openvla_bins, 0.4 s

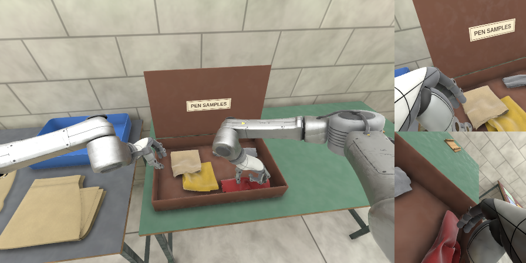R 210 195 702, 4 82 57, 100 -2 -3, 71, tips 12 7 134, 25 94 135, 6 94 135, -11 44 72. L -132 105 641, 44 62 66, 12 68 -72, 35, tips 14 -25 134, 25 -76 135, 7 -76 135, -11 -44 72. Base. Camera 1511, 0 -73 -69

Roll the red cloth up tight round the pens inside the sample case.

128 137 135 128 128 128 174 128 128 128 128 128 128 128 128 128 128 128 128 128 128 128 128 128 128 86 128 128 128 128 128 128 128 128 128 128 128 128 128 128 128
